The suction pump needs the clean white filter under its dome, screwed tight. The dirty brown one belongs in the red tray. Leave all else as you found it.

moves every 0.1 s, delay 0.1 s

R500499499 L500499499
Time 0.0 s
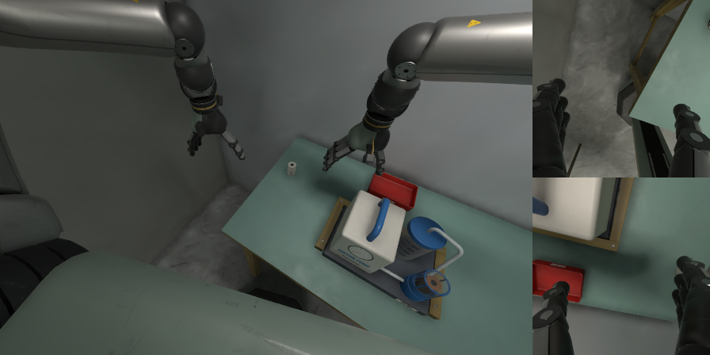C553 R561604343500600500403500526126t500425645i523574647m500574647r477574647e602509285 L461602356499600500597501475126t500576645i523426647m500426647r477426647e401510318

R500493499 L500493499
R500484499 L500484499
R501475498 L501477498
R500467498 L501475498e504486494
R500468499 L500482498e505487495
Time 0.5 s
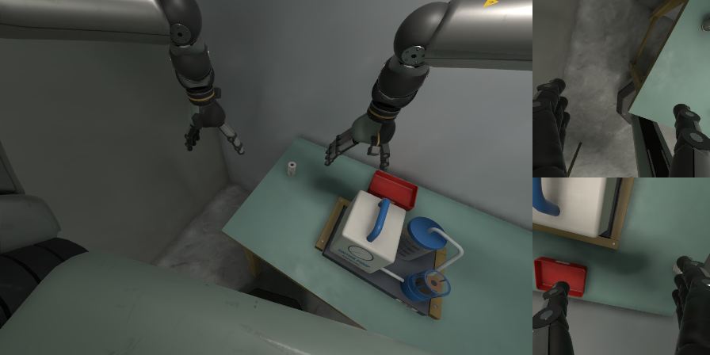C553 R561598342500600499403500525126t500425645i523574647m500574647r477574647e602506283 L461597356499600500597500475126t500576645i523426647m500426647r477426647e401508316

R500473499e491484494 L500492499
R500483499e492487495
hold
R501498499
R501499499
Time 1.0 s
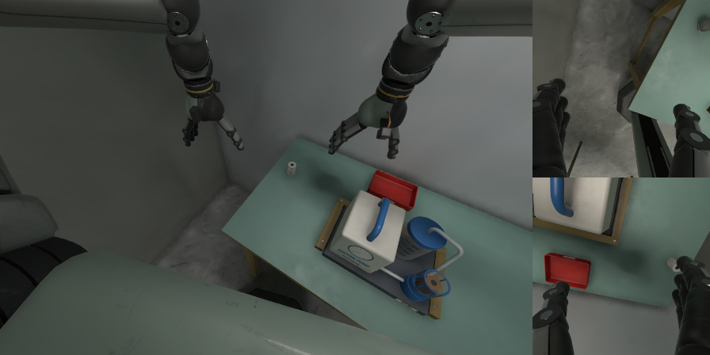C553 R561587343500600500403500526126t500425645i523574647m500574647r477574647e599499280 L461592356499600499597500475126t500576645i523426647m500426647r477426647e402504315

hold
L500499498
L500499498
R500499497 L500498497
hold
hold
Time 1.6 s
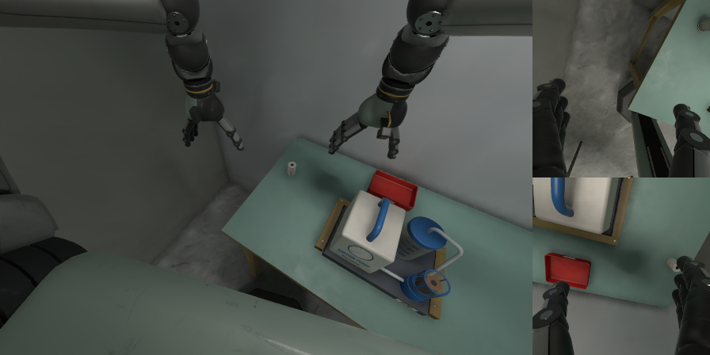C553 R561587342500600499403500526126t500425645i523574647m500574647r477574647e599499280 L461592356499600500597501475126t500576645i523426647m500426647r477426647e402504315

hold
B500499499
B498495492
B496489480
B492481467
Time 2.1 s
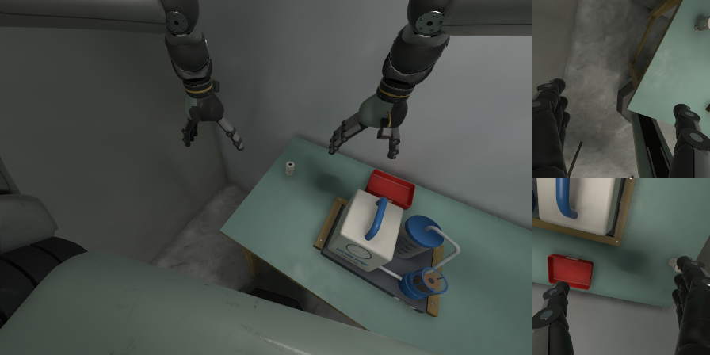C553 R561587342500600499403501526126t500425645i523574647m500574647r477574647e599499280 L461592355500600499597500475126t500576645i523426647m500426647r477426647e401504314

B489473454
B486467443
B485462435
B483460430
B481457425
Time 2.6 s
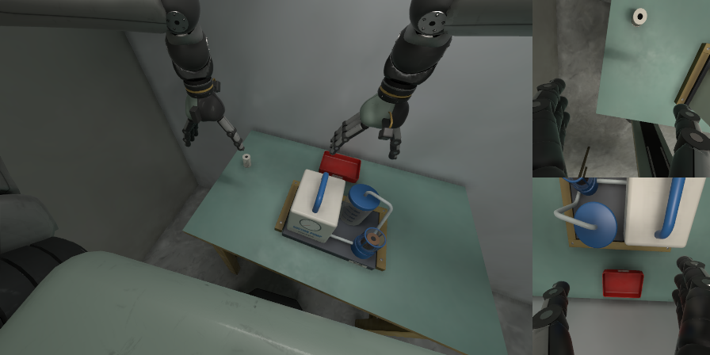C553 R561587342500600499403500526126t500425645i523574647m500574647r477574647e596499283 L461592355499600500597501475126t500576645i523426647m500426647r477426647e397504313

B481458425
B482458425
B484461432
B485464437
B487470446
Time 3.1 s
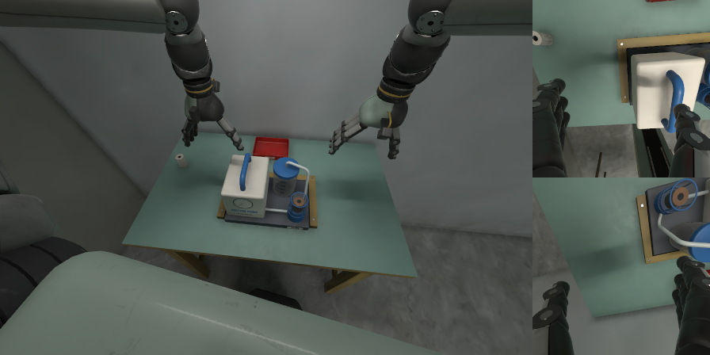C553 R561587342500600500403500526126t500425645i523574647m500574647r477574647e595499283 L461592355499600500597501475126t500576645i523426647m500426647r477426647e397504314

B490476457
B493483471
B497491485
hold
hold
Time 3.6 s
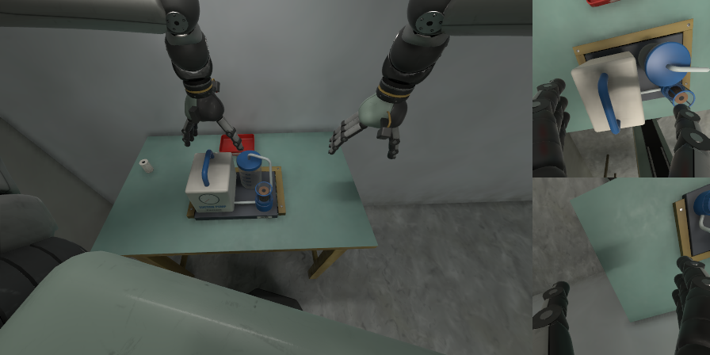C553 R561587343500600500403500526126t500425645i523574647m500574647r477574647e598499281 L461592356499600500597501475126t500576645i523426647m500426647r477426647e400504316

hold
R501499498
hold
hold
hold
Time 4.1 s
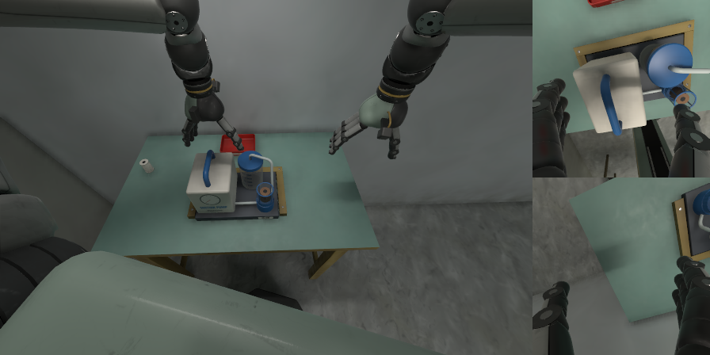C553 R561587342500600499403500526126t500425645i523574647m500574647r477574647e599499280 L461592355499600500597501475126t500576645i523426647m500426647r477426647e401504315

hold
R513499494 L511496492500504500500t500498500i500502500m500502500r500502500
R529499488 L522491485500510500500t500495500i500505500m500505500r500505500
R542499483 L531490480501521500500t500492500i500508500m500508500r500508500
R548500482 L534492478501530500500t500490500i500510500m500510500r500510500
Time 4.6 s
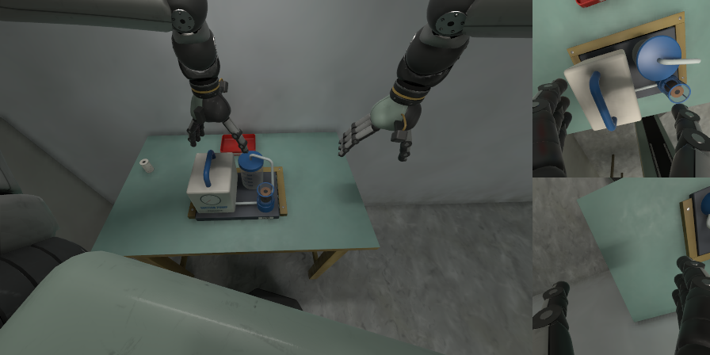C553 R569587339500600499403500526126t500425645i523574647m500574647r477574647e604499277 L467590352499600500594500465125t500572645i523430647m500430647r477430647e404503315

R543499484e521501479 L534496478500535500500t500490500i500511500m500511500r500511500
R533499487e514500483 L533500479500536500500t500491500i500511500m500511500r500511500
R517499493 L531505481500535499500t500493500i500511500m500511500r500511500
R505500497 L530510481499536499500t500494500i500510500m500510500r500510500e526494506
L529515482499536499500t500494500i500504500m500504500r500504500e527496508
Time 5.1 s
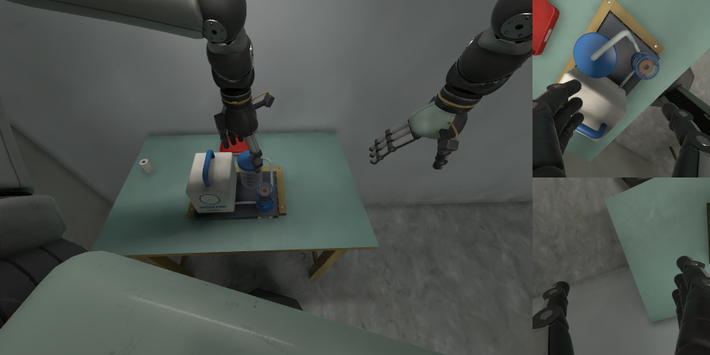C553 R586587334499600500403500525126t500425645i523574647m500574647r477574647e614500267 L485590341500600500553501415096t500560646i523446647m500446647r477446647e415498318

R499499499 L526519483500534500500t500493500i500504500m500504500r500504500
L519523487500524500500t500499500i500501500m500501500r500501500
L513524491500514499500t500494501i500506500m500506500r500506500
R499499499 L506516495500506499500t500500499i500501500m500501500r500501500
Lt500497499
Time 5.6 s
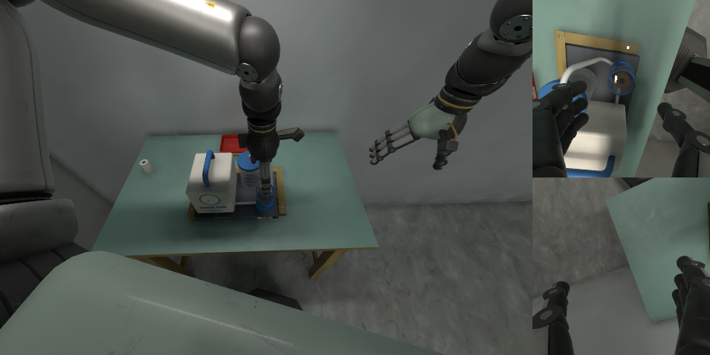C553 R586587334500600499403500526126t500425645i523574647m500574647r477574647e613500267 L496602335500600500510500400085t500554646i523452647m500452647r477452647e427499322

Lt500495499i500501500m500501500r500501500
Lt500488500i500506500m500506500r500506500
Lt500499500i500499500m500499500r500499500
Lt500501500
hold
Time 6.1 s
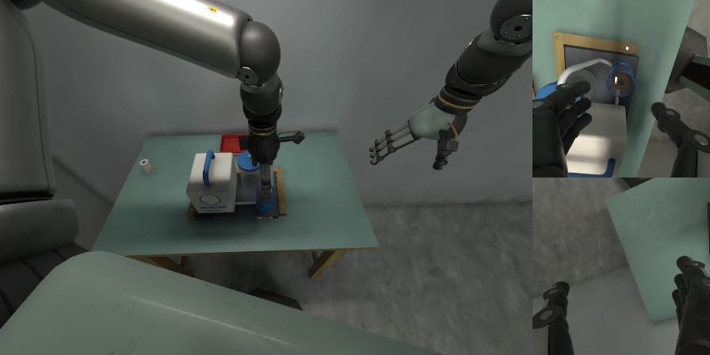C553 R586587334500600500403500526126t500425645i523574647m500574647r477574647e614500266 L496602335500600500510500400076t500548645i523454647m500454647r477454647e428500323

L499499500
hold
hold
hold
L501512499t500496500i500503500m500503500r500503500
L501524499500501500500t500494500i500504500m500504500r500504500
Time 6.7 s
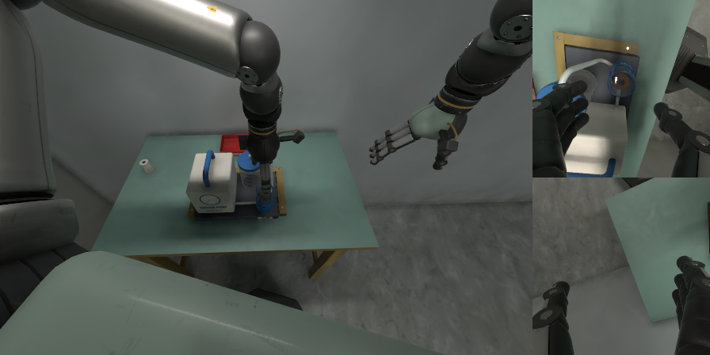C553 R586587334500600499403500526126t500425645i523574647m500574647r477574647e614500266 L496602335500600500510500400081t500550645i523451647m500451647r477451647e428500323

L501530499t500495500i500504500m500504500r500504500
L500530500i500505500m500505500r500505500
L499528499501501499500i500505500m500505500r500505500
L499525498t500499500i500505500m500505500r500505500
L499520498t500498500i500505500m500505500r500505500
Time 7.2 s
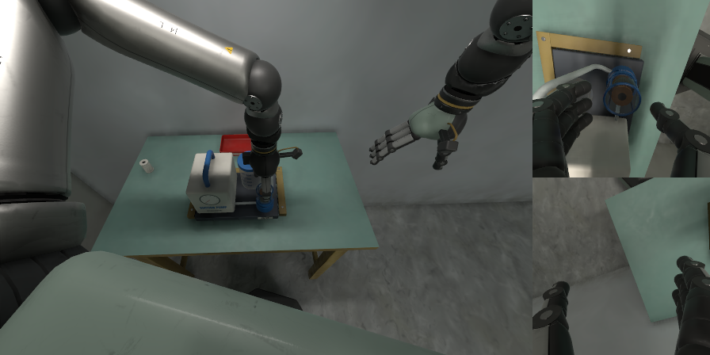C553 R586587333500600499403500526126t500425645i523574647m500574647r477574647e614500266 L497617335500600500508500400071t500546645i523457647m500457647r477457647e431508328

L499514499500500500500t500496500i500505500m500505500r500505500
L500507500t500496500i500505500m500505500r500505500
Lt500495500i500505500m500505500r500505500
Lt500495500i500505500m500505500r500505500
Lt500495500i500505500m500505500r500505500
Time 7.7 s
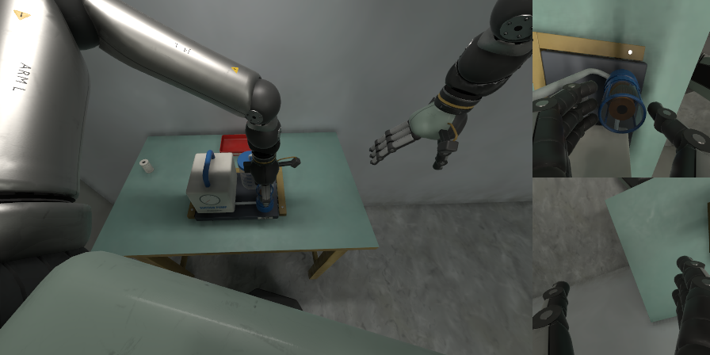C553 R586587333500600499403500526126t500425645i523574647m500574647r477574647e614500266 L497624335500600500508500400061t500542645i523464647m500464647r477464647e433513331

Lt500495500i500505500m500505500r500505500
Lt500495500i500505500m500506500r500505500
Lt500495500i500506500m500500499r500506500
Lt500499500i500506500r500506500
Li500506500r500506500
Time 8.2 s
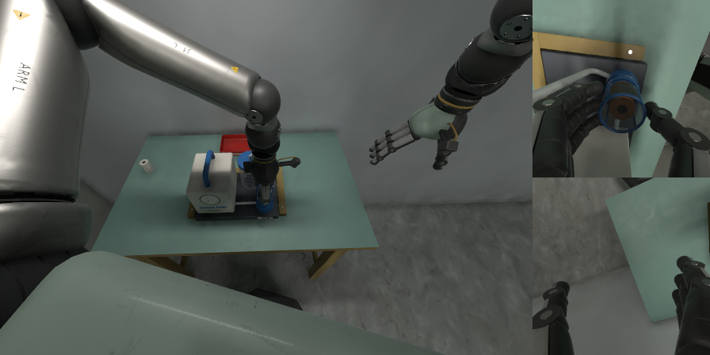C553 R586587333500600499403500526126t500425645i523574647m500574647r477574647e614500266 L497624335500600500508500400051t500537645i523470647m500467647r477471647e433513331

Li500506500r500506500
Li500506500r500506500
Li500506500r500501500
L499499498500498500500t500494499i500503499m500502500r500503499
L499499498500491500500t500484496i500506497m500507499r500508497
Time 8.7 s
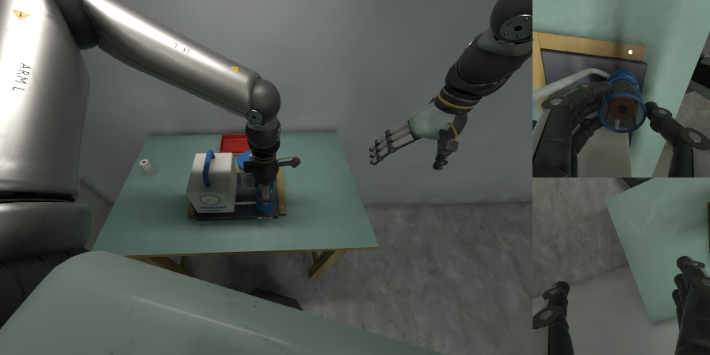C553 R586587333500600499403500526126t500425645i523574647m500574647r477574647e614500266 L497624335500600500508500400053t500537645i523477647m500466646r477476647e433512331

L499500498500480500500t500476494i500511496m500511499r500513496e501502501
L499499499500464500500t500476493i500512496m500512498r500514496
L499499499500451500500t500476493i500512496m500513497r500515495
L499499499499445500500
L499499499499445500500e496509503
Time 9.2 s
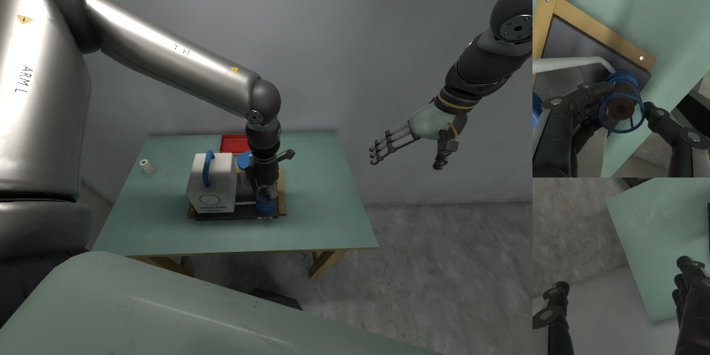C553 R586587333500600499403500526126t500425645i523574647m500574647r477574647e614500266 L497624335500600500555501417048t500533645i523478646m500468646r477477647e432515331

L499499499500444500500m500513498r500514496
L500498499500443500500
L500499499500445500500
L500499499500445500500e498508503
L500498499500444499500
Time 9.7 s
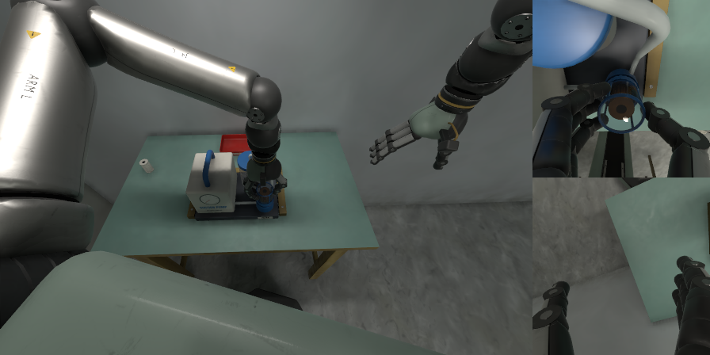C553 R586587333500600499403500526126t500425645i523574647m500574647r477574647e614500266 L497624335499600500600501505048t500533645i523479646m500468646r477477647e430520333

L500499499500443499500
L500499500500444500500e500507502
L500499500499445500500
L500499500500445500500e500502501
L500499500500444500500e502496499
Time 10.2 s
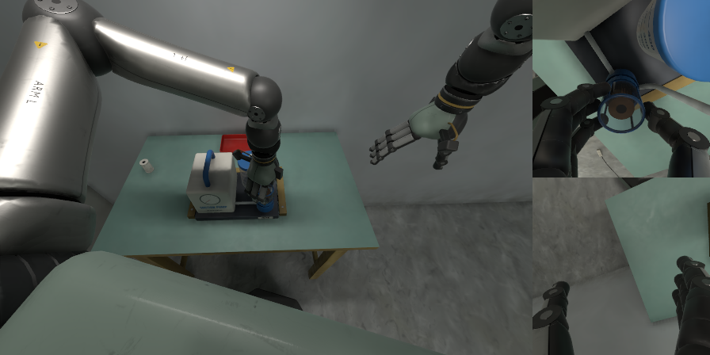C553 R586587334500600499403500526126t500425645i523574647m500574647r477574647e614500266 L497624335500600500546500589048t500533645i523479646m500468646r477477647e429524334

L500499500500445500500
L500498500500443500500e500504501
L500499500500444500500e501497500
L500499500500444500500e502495499
L500499500500446500500
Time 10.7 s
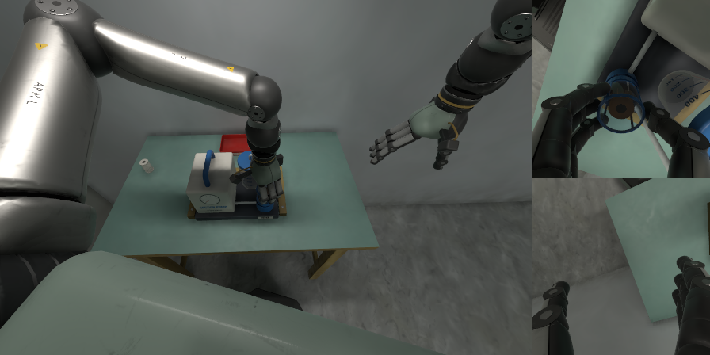C553 R586587334500600499403500526126t500425645i523574647m500574647r477574647e614500266 L497624334500600500445500584048t500533644i523478646m500468646r477477647e429523334

L500499500500445500500e499504501
L500499500500444500500e501497500
L500499500500444500500e501498500
L499499501500444500500
L499499501500445500500e499503501
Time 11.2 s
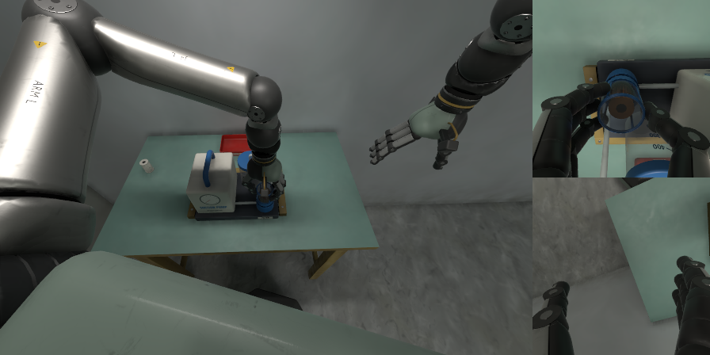C553 R586587334500600500403500526126t500425645i523574647m500574647r477574647e614500267 L497623334500600500400500496048t500533644i523478646m500468646r477477647e429523334

L499499500500444500500e502494499
L499499500500448500500
L499499500500468500500
L499499500500489500500
L499499500500498500500
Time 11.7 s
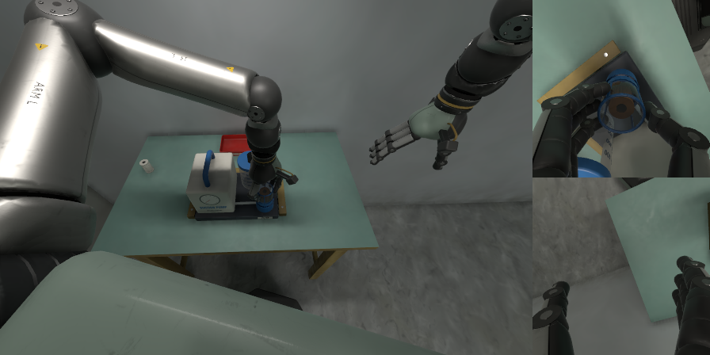C553 R586587334500600499403500526126t500425645i523574647m500574647r477574647e614500267 L497623335500600500441500419047t500533644i523478646m500468646r477477647e428524334

hold
Lt500482496i500509498m500510498r500511497
L499499500500501500500t500494499i500503499m500504499r500504499
L499499500500502500500t500501500i500499500m500499500r500499500e501496499
L499499500500503500500
L499499499500504500500i500499500m500499500r500499500
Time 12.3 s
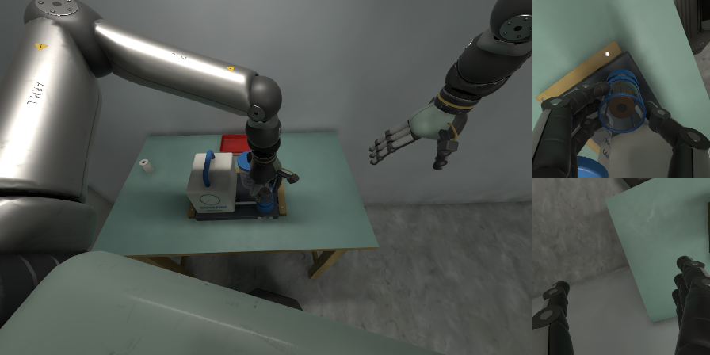C553 R586587334500600499403500526126t500425645i523574647m500574647r477574647e614500266 L497623335500600500442500419050t500535645i523478647m500468646r477477647e429523334

L499499499500504500500t500500499i500499500m500499500r500499500
L499499499500508500500t500502500i500497500m500497500r500497500
L499499499501526500500t500506500i500491500m500493500r500490500
L499500499501545500500t500507500i500486499m500494500r500485499
L499500499500554500500t500505500m500497500r500489499e503492498
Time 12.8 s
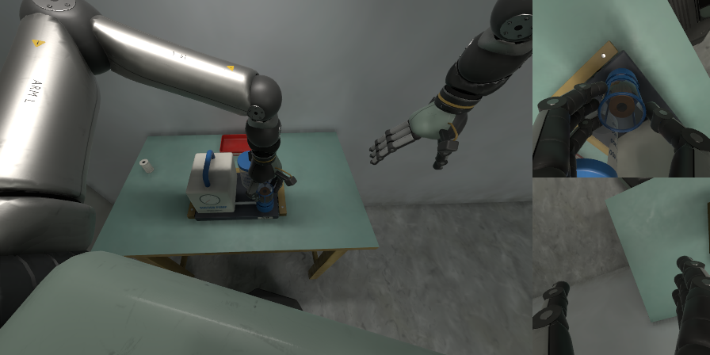C553 R586587334500600499403500526126t500425645i523574647m500574647r477574647e614500266 L497623335500600500426500432056t500538645i523474647m500464646r477473647e429522334

L499499499500556500500t500501500i500494500r500495500
L500499499500557500500t500498500m500502500e504490497
L500499499500556500500t500497500
L500499499500556500500
L500499499501556499500e504490497
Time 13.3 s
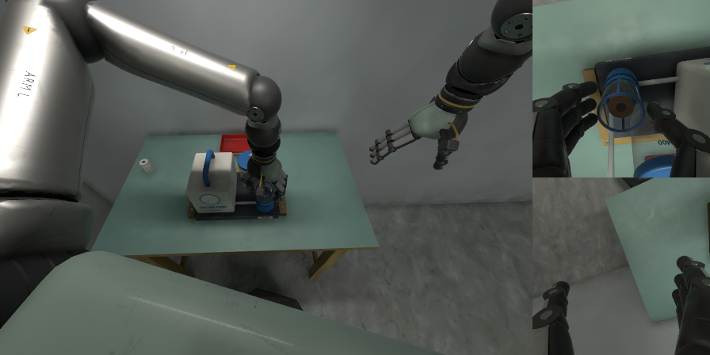C553 R586586333500600499403500526126t500425645i523574647m500574647r477574647e614500266 L497623335499600500404500528061t500541645i523463646m500462646r477463647e431517332

L499500499501555499500
L499499499500555500500
L499499499500555500500e507490496
L500499499501556500500
L500499499501556500500
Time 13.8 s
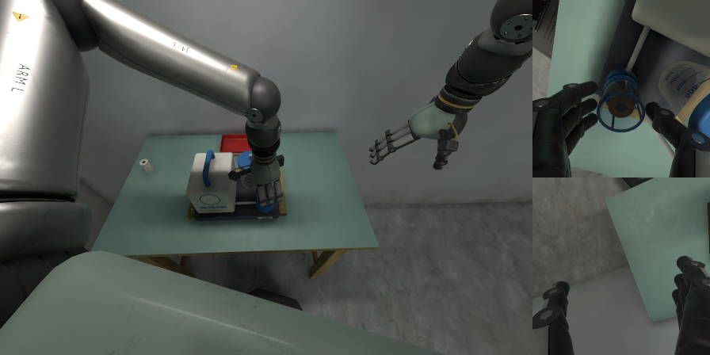C553 R586587334500600499403500526126t500425645i523574647m500574647r477574647e614500266 L497623335500600500476500597059t500539645i523463647m500462646r477463647e433512330

L499500499500555500500
L499499499500556500500e506491496
L499499499501555500500e502498499
L500499499501555499500
L499500499500555500500
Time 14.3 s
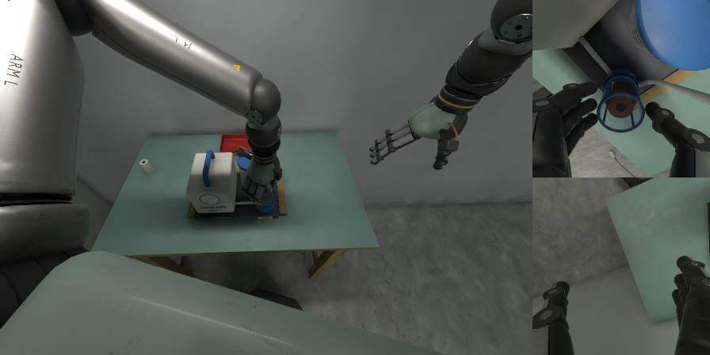C553 R586587334500600499403500526126t500425645i523574647m500574647r477574647e614500266 L497623335500600500573500569059t500539645i523463647m500462646r477463647e435508329

L499499499500555500500e500502501
L500499499500555500500
L499500499501556500500
L499499500501556499500e500502501
L499499499500556499500
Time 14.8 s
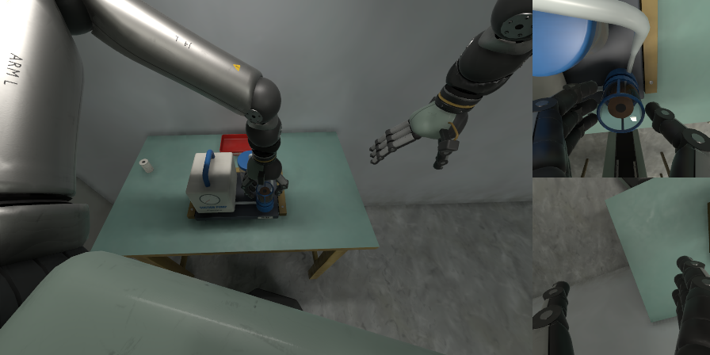C553 R586587333500600499403500526126t500425645i523574647m500574647r477574647e614500266 L497623335500600500596500473059t500539645i523463647m500462646r477463647e436507328

L499500499500552500500
L499500499501532500500
L500499499500511500500
hold
hold
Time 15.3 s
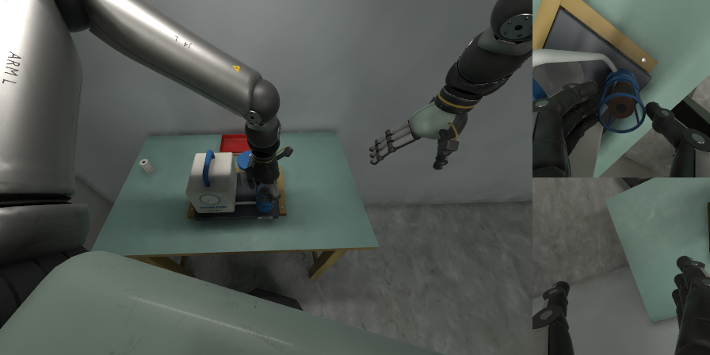C553 R586587334500600499403500526126t500425645i523574647m500574647r477574647e614500266 L497623335500600500555500416059t500539645i523463647m500462646r477463647e436507328

Lt500498500i500502500m500502500r500502500
L499499499500499500500t500495500i500505500m500505500r500505500
L499499499500498500500
L499499499501498500500t500495500i500505500m500505500r500505500
L500500499501498500500t500495500i500505500m500505500r500505500
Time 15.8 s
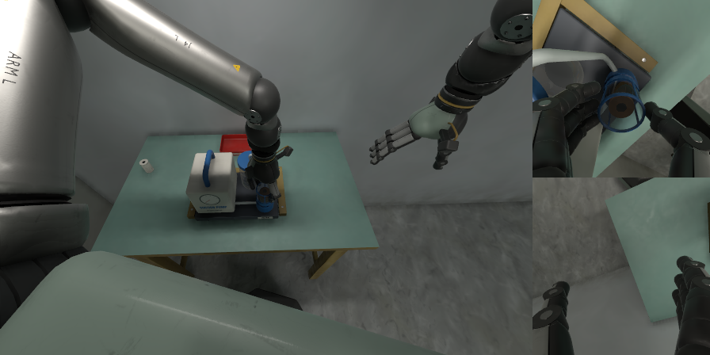C553 R586587334500600499403500526126t500425645i523574647m500574647r477574647e614500266 L497623335500600500556500417052t500536645i523467647m500466646r477467647e436507328

L500500499500498500500t500501500i500505500m500500501r500505500
Lt500501500i500505500r500506500
L499499500500498500500i500505500r500506500
Li500505500m500501499r500506500
L499499499500498499500i500505500r500506500
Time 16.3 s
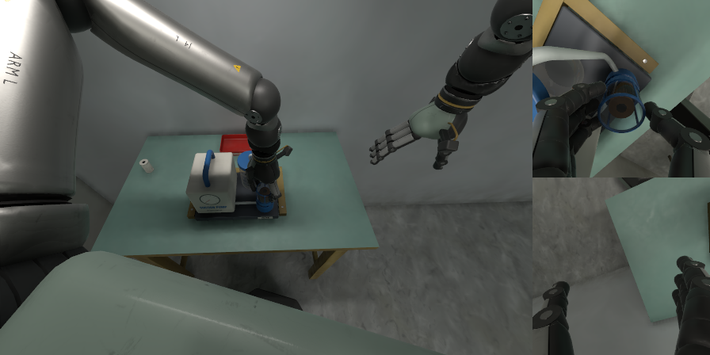C553 R586587334500600499403500526126t500425645i523574647m500574647r477574647e614500266 L497623335500600500559500419052t500536645i523474647m500466647r477474647e436507328

Li500505500r500506500
L500500499500495500500i500505500r500500499
L500500499500476500500t500491499i500503499m500504500r500505499
L500499498500456500500t500482496i500507498m500509499r500509497
L500499498499446500500t500474493i500510496m500513497r500515495
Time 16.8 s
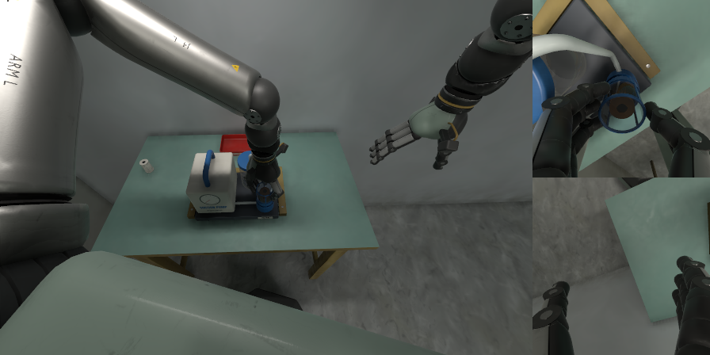C553 R586587334500600499403500526126t500425645i523574647m500574647r477574647e614500266 L497623335500600500578500437050t500535645i523478647m500467646r477476647e435508329

L500499499499445500500t500476493i500511496
L499499499500444500500t500476493i500513496m500514497r500516495e497509504
L500499499500443500500
L500499499500445500500
L500499499499445500500
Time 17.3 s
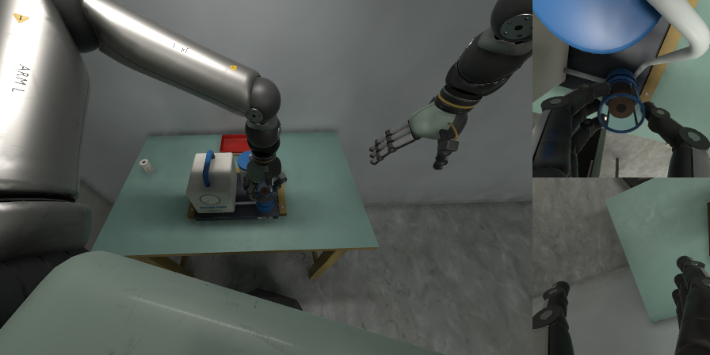C553 R586587333500600500403500526126t500425645i523574647m500574647r477574647e614500266 L497623335500600500593500536048t500534645i523478646m500468646r477477647e432514331

L500499499499445500500e498508503
L500499499500444500500
L500499499500445500500
L500499500500444500500
L500499500499443500500e499508502
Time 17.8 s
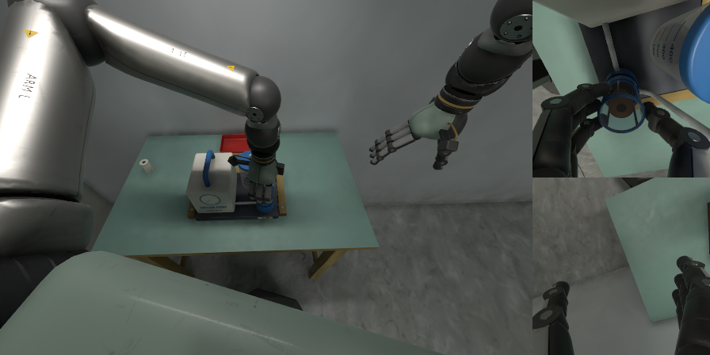C553 R586587334500600500403500526126t500425645i523574647m500574647r477574647e614500266 L496623335500600500517500599048t500534645i523478646m500468646r477477647e430519333

L500499500499445500500
L500499500500445500500
L500499500500443500500e498508503
L500499500500444500500e502498500
L500499501500444500500e502495499
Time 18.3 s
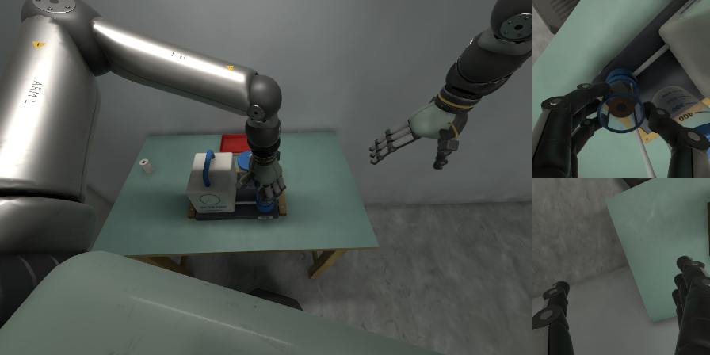C553 R586587334500600500403500526126t500425645i523574647m500574647r477574647e614500266 L497623334500600500423500564048t500533644i523478646m500468646r477477647e429523334

L500499501500444500500
L499499501500444499500e496508502
L499499501500444499500e499500500
L499499501500444500500e502495499
L499499500500443500500
